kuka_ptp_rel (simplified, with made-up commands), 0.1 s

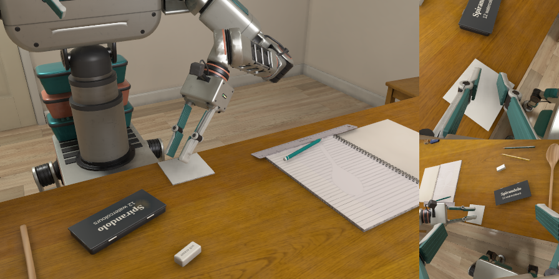R joints 88 52 -40 138 -126 107 32, 483 -158 323, 48 49 -73, 37 -87 -34, 144. L joints 41 39 -40 126 -146 86 -32, 515 89 47, 28 -62 -74, -91 -42 0, 31. Torso joints 196. Camera 1237 -167 480, -80 37 -47, 43 90 -2

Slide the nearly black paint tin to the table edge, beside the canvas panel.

L: PTP_REL {A1 2.19, A2 -2.69, A3 -1.10, A4 -3.07, A5 0.32, A6 -0.08, A7 -0.79}
